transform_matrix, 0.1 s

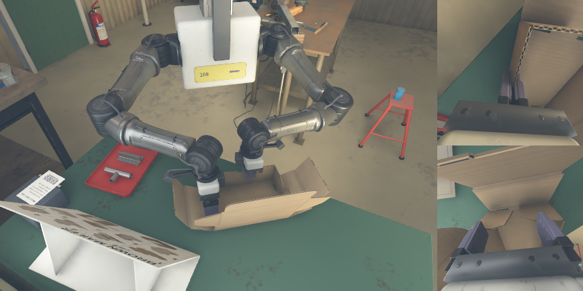R 602 -135 929, 3 1 -100, -100 -2 -3, 92. L 508 16 893, 0 0 -100, 100 1 0, 3. Base. Camera 1081 -187 1605, -71 13 -70, 18 98 -1
right matrix: 0.020 -0.999 0.029 0.602 -1.000 -0.020 0.005 -0.135 -0.005 -0.029 -1.000 0.929; gripper: 0.092
left matrix: -0.009 1.000 -0.001 0.508 1.000 0.009 0.000 0.016 0.000 -0.001 -1.000 0.893; gripper: 0.003
base: 0.000 0.000 0.000

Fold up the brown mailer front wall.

right matrix: 0.020 -1.000 0.003 0.584 -1.000 -0.020 0.000 -0.134 0.000 -0.003 -1.000 0.919; gripper: 0.066
left matrix: -0.021 1.000 -0.004 0.507 1.000 0.021 0.000 0.016 0.000 -0.004 -1.000 0.882; gripper: 0.000
